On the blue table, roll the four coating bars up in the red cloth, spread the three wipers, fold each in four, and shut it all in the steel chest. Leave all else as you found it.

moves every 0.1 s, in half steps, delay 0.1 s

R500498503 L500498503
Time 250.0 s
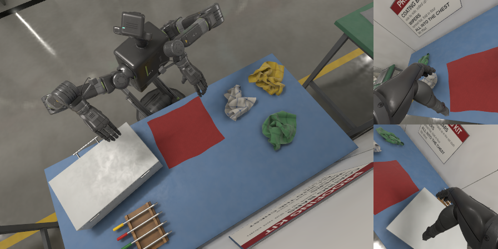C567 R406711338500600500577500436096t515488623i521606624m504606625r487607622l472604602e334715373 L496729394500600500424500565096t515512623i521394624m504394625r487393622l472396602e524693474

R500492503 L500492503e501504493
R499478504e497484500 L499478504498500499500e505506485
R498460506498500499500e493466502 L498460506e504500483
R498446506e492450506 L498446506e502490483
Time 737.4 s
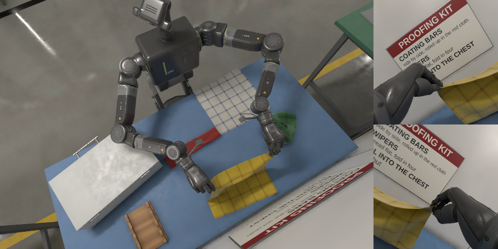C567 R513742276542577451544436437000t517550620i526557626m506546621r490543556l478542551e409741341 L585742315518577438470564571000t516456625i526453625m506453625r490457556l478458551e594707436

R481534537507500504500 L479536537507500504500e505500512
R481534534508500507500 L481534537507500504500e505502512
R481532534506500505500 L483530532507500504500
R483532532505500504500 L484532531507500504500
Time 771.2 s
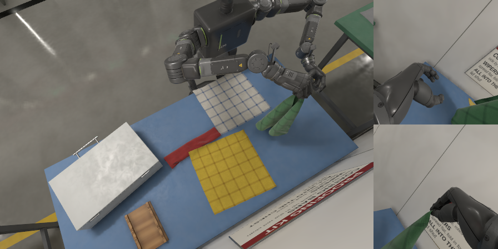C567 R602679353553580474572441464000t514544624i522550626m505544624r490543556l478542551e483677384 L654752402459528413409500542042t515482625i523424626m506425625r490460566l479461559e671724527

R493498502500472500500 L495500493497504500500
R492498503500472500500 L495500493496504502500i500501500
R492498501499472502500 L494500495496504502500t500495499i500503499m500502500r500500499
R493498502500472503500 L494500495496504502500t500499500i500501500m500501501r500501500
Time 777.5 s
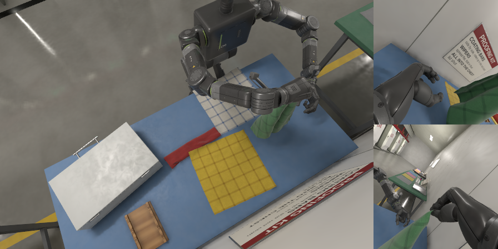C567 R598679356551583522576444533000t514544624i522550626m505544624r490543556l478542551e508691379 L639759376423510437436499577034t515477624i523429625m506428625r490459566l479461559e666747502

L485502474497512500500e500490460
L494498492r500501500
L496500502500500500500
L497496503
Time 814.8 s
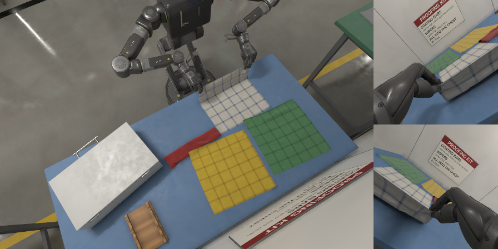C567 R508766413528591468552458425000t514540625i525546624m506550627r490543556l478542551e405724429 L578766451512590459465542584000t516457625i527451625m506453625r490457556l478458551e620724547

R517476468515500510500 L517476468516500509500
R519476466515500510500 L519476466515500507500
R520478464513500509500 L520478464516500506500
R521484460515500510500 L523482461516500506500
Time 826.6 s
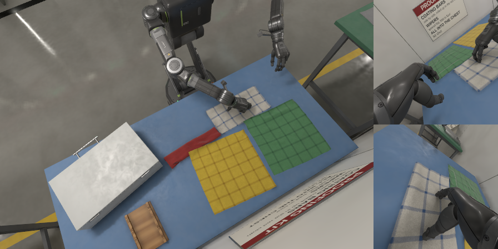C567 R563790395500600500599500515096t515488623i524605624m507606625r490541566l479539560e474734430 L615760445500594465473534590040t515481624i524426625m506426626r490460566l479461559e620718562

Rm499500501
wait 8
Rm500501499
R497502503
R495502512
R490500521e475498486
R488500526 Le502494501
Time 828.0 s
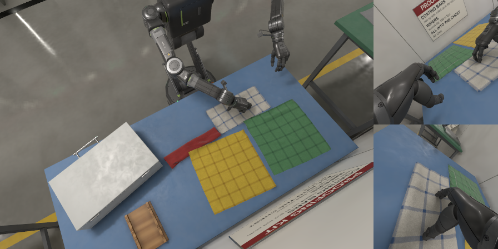C567 R563791397501600500599499515096t515488623i524605624m506607624r490541566l479539560e472734428 L616760445500594465473534590040t515481624i524426625m506426626r490460566l479461559e620718562

R486500528m500499501
R488498529m501498501
R489498528m501497501
R491500526500506500500m501497501
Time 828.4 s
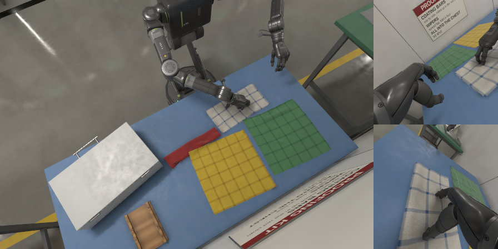C567 R561790402501600500599499515096t515488623i524605624m506608625r490541566l479539560e466734426 L615760445500593465473534590040t515481624i524426625m506426626r490460566l479461559e620717562

R491500526500512500500m501497501
R492500528499516502500
R492500528500516503500m501497501
R492500528502516501500
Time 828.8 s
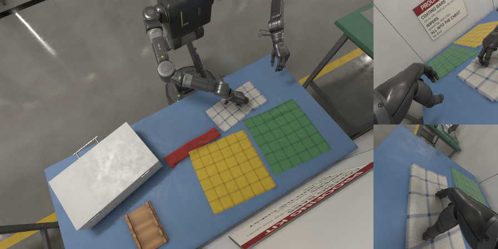C567 R560790407501600499600499506096t515488623i524605624m506607625r490541566l479539560e461733424 L615760445500594465473534590040t515481624i524426625m506426626r490460566l479461559e620717562

R492500525502516501500m501497501
R493500523502518501500
R494502522500518500500e495482496
R496502520499518502500e497484497
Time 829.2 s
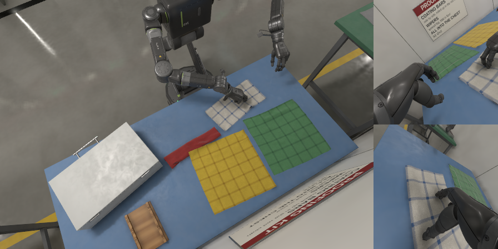C567 R559790412501600500600499494096t515488623i524605624m507606625r490541566l479539560e458731423 L616760445500594465473534590040t515481624i524426625m506426626r490460566l479461559e620717562

R494500519500518503500e498488499
R494502519502520501500
R496502517502520501500 L497496500
R496502517500520503500m500498500
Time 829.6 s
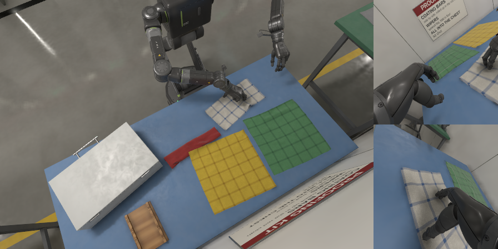C567 R559790416501600500598499480096t515488623i524605624m507606626r490541566l479539560e457730423 L616760445500594465473534590040t515481624i524426625m506426626r490460566l479461559e620717562

R494500519500520503500
R494500519502520501500
R496500517502518501500
R496500510499512502500
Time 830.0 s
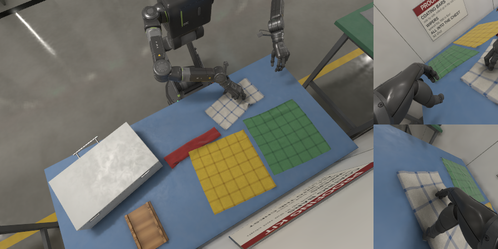C567 R559790419501600500594499467096t515488623i524605624m507607625r490541566l479539560e457730423 L615760445500594465473534590040t515481624i524426625m506426626r490460566l479461559e620717562

hold
R496500502
R496500502502500501500
hold
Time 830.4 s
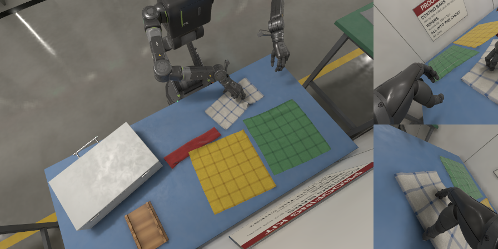C567 R558790420501600500593499463096t515488623i524605624m506607625r490541566l479539560e457730423 L615760445500594465473534590040t515481624i524426625m506426626r490460566l479461559e620717562

hold
hold
Rm499497501
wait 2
R497492500t500505501i500494501m500494500 L493504496504506501500
R497482500502502501500m500495500 L485510493510510501500
R497474500500504500500t500505501m500495500 L482512490513512500500
R498472499500504500500t500506501i500497500m500499500e503480497 L484514491514512499500
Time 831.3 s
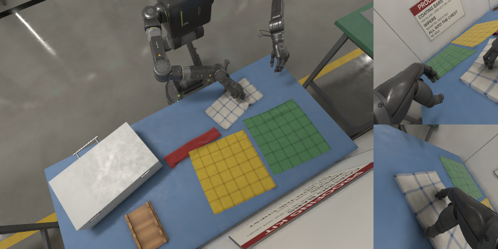C567 R558789420500600500593500463093t515492624i524600625m506602625r490541566l479539560e457729423 L614761444498595469477530592040t515481624i524426625m506426626r490460566l479461559e621716558

R497474500500504500500t500502500i499500500m500498500 L484514491514512499500
R496476499500506500500t500503500i500497500m500497500 L482512493514512499500
R488480490500516500500t500507500i500492500m500492500 L477512493513512498500
R480486477502526501500t500512500i500487500m500488500 L474514493513512498500
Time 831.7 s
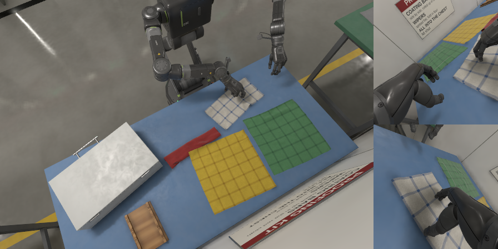C567 R558784420500600500591500459086t515497624i524597625m506598625r490541566l479539560e457726422 L611765442497598479485521597040t515481624i524426625m506426626r490460566l479461559e621715553

R474490472503534503500t500512500i500487500m500488500 L470516492513510498500
R472490471503536503500t500509500i500494500m500490500 L468514494513510498500
R474490472502534501500t500504500i500496500m500495500 L468514494513510498500
R474490472502534501500m500499500 L470514495514510496500
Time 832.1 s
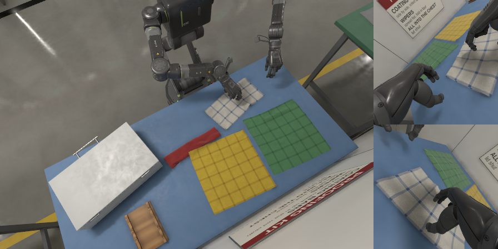C567 R553782414499600502579502439059t515510625i524583625m506584625r490541566l479539560e455725422 L605768441497599488493512599040t515481624i524426625m506426626r490460566l479461559e620715547

R473490474503534503500t501509499i500494500m500496499r500500499l500500499e498490499 L470516495514510496500
R472492471503534503500t500501500i500499500m500499500r500499500l500501500e498488499 L470514492513510498500
R472492471500536503500i500501500l500500501 L470514492513510498500
R472490471500536503500r500500501l500500501 L468516494513510498500
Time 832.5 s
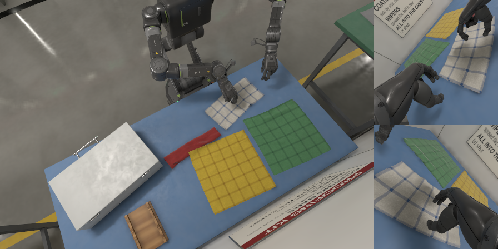C567 R548781408498600504562505421052t515514624i524580625m506582625r490540566l479539559e454723421 L599772440498600497500503600040t515481624i524426625m506426626r490460566l479461559e619715540

R474488472503534503500 L470516495513510498500
R474492472503534503500t500503500i500497500m500497500 L470516495511510496500
R480500477502532501500t500505500i500495500m500495500 L472516492508508497500
R489506482500532500500t500505500i500495500 L477516490504506498500
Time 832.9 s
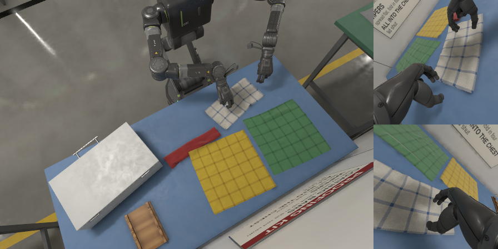C567 R543779402497600506540507409052t515513625i524580625m506581625r490540566l478539560e454723421 L594776439500600506507494600040t515481624i524426625m506426626r490460566l479461559e618715534

R493510486500532500500t500504500i500496500m500495500 L478516489
R493510486500530500500t500504500i500498500m500498500r500500499l501500499 L478516489500504500500
R493510486499530502500t501512498i499494499m500494499r500500497l501500498e520502504 L479518490
R492510485499530502500t500502500i500499500m500499500r501500500l501500500e522500506 L478516489498504499500
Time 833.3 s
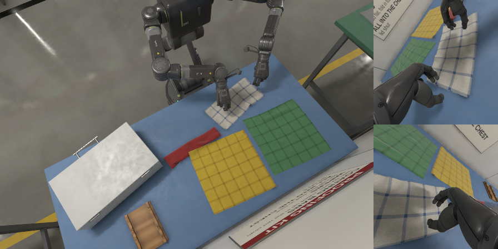C567 R542782399499600507519507402041t515519624i524575625m506575625r490540566l479539559e458725422 L590780437501600507510493599040t515481624i524426625m506426626r490460566l479461559e617717530

R493510486500530500500t500498500r500500501l500500501 L477516490
R492510485498530499500l500500501 L478516489499504502500
R492512485500530500500 L479520490
R493510486500528500500 L479516490500502500500
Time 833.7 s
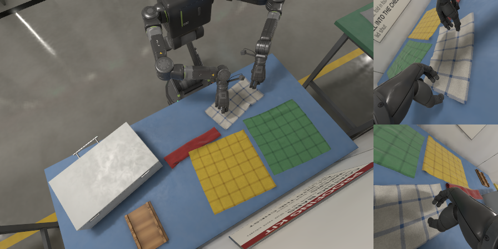C567 R541784396500600507497507400039t515520624i524574625m506574625r490540566l479539560e462726423 L586784434501600507513493599040t515481624i524426625m506426626r490460566l479461559e615719527

R495510490500518500500 L487514494
R497510497 L493514499
R499512502 L497512500
R499512502 L499512502
